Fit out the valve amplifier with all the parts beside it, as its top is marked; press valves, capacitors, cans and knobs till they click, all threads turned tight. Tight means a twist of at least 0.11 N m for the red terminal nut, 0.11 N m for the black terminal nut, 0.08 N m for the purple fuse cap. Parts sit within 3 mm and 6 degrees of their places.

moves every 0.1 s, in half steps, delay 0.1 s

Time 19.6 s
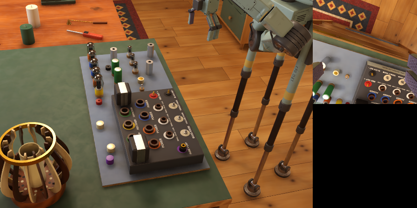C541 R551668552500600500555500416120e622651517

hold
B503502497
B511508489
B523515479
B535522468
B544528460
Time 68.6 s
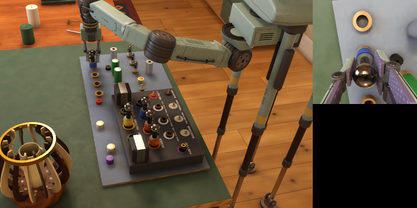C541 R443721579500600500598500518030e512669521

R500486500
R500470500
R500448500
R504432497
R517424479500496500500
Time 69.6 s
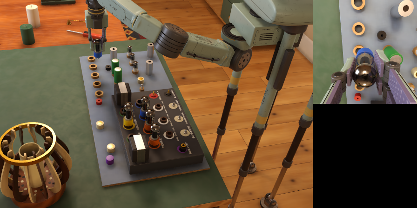C541 R454699564499600500595501530030e527656508

R560482423502464498500e562500437
R556482426500462498500e557508442
R552484433500462498500
R550484435500460498500
R548484437500460498500
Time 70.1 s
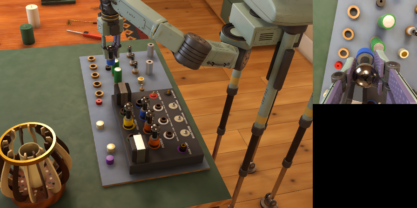C541 R467695547499600500583501556030e539656496

R548484437500462498500
R548484435500462498500
R552482433500462500500
R556480426500462500500
R561480419500464498500
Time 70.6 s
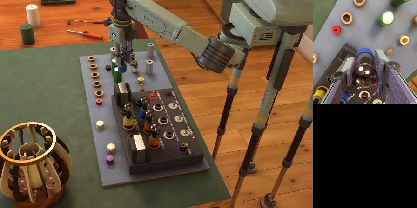C541 R481690528499600500556500583030e561653487

R565484414500468498500
R562494421500476498500
R550520435500484500500
R535546456500488500500
R516564477500492498500
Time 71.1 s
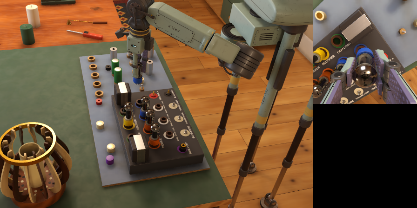C541 R495689510499600500537500593030e577654482

R503562493500496498500
R500550500
R500534500
R500516500
hold
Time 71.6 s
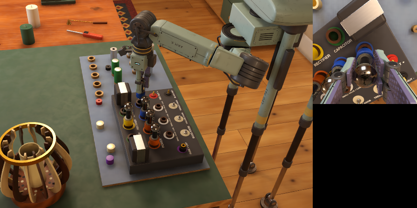C541 R497703507500600500533500594030e581660478

hold
hold
R500506500
R500512500
R500514500
R500510498
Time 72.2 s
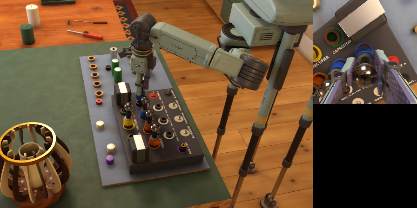C541 R497704507500600500534500594030e581660478

R500508500
R500508500
R500510500
R500510500
R500514500
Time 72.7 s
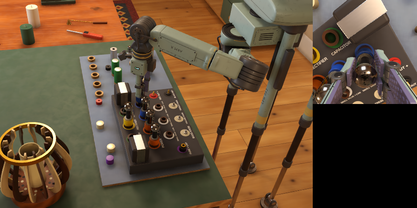C541 R497706507500600500534500594030e581662478

R500516500
R500518500
R500522500
R500526500
R500528500
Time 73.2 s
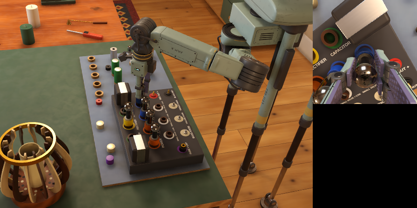C541 R497708507500600500534500594030e581662477

R500522500
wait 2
R500512500
R500504500
R500500500
R500496500
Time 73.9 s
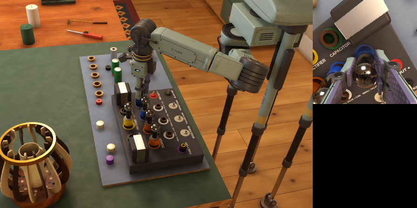C541 R497708507500600500534500594030e581662477

hold
hold
R500496500500500500512
hold
hold
hold
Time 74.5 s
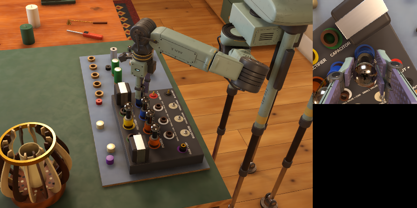C541 R497708507500600500534500594038e581662477

hold
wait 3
R500486500
R500468500500500500495
R500444502
R499428506500498500500
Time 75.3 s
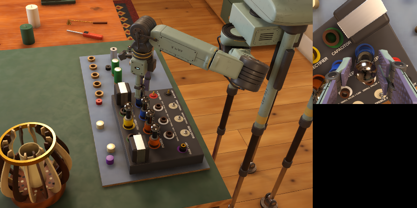C541 R497705507500600500533500594042e581661478

R498418523
R494420548500496500500
R491446579500494500500e459472521
R487480604500494500500e444490516
R486512612500492498500e440498514
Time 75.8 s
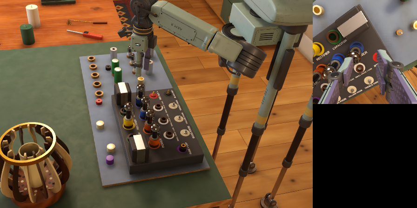C541 R496686519500600500530500595037e573652484

R487528614500488498500e429510512
R487540614500486500500e427516512
R486546612502486502500e419528514
R488550610502488500500e423518523
R487550606502490500500e417522528
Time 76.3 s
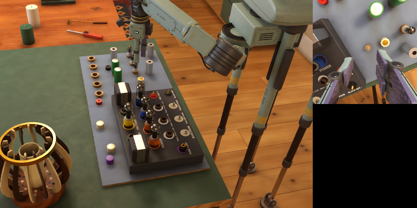C541 R493695548500600500520500598037e554655488

R487550602500492500500e418526532
R488552595502494502500e425524535
R491550577500496502500
R493544558
R497538533502498500500
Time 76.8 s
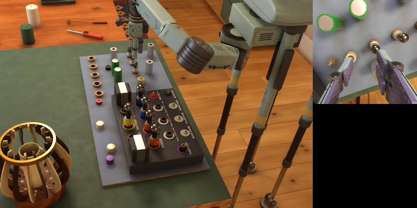C541 R490708572500600499514501599037e537659497

R498532512
R500516500
hold
hold
hold
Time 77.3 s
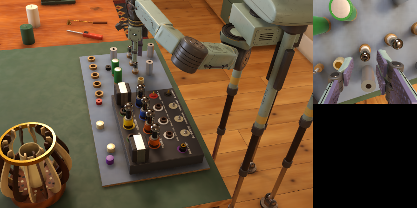C541 R490713575500600500514500599037e536660497

R500512500
R500526500
R500538500
R500542500
R500540500
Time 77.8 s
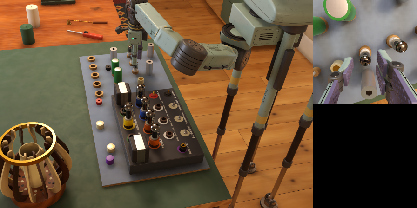C541 R490718574500600500514500599037e535662497

R500530502
R500522500
R500516500500500500463
R500510500
R500506500
